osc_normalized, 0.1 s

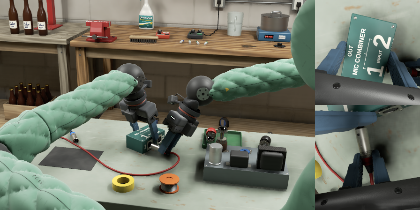R 744 -172 25, 18 47 -86, 25 -87 -42, 17. L 840 -166 45, 9 -33 -94, -96 -27 0, 70. Camera -113 460 578, 76 -54 -36, -57 -82 1

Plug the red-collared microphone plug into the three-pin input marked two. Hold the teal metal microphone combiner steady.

[0.019, -0.057, 0.001, 0.000, 0.000, 0.000, 0.99, 0.000, 0.000, 0.000, 0.000, 0.000, 0.000, -0.09]
